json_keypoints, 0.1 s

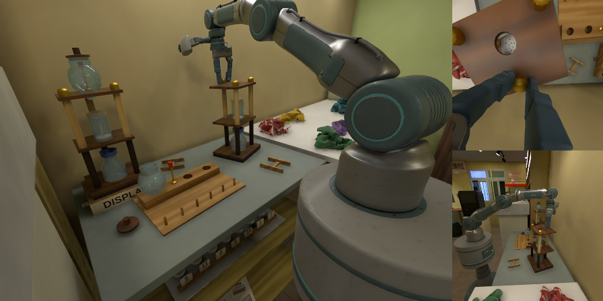R 744 116 354, -3 -2 -100, -4 100 -2, 25. Base. Camera -227 411 453, 87 -27 -41, -32 -95 -6
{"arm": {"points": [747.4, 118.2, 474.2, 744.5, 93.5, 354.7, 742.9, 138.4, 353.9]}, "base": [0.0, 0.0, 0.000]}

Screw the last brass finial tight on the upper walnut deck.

{"arm": {"points": [751.2, 116.3, 474.3, 741.6, 88.1, 354.8, 756.7, 141.1, 353.8]}}
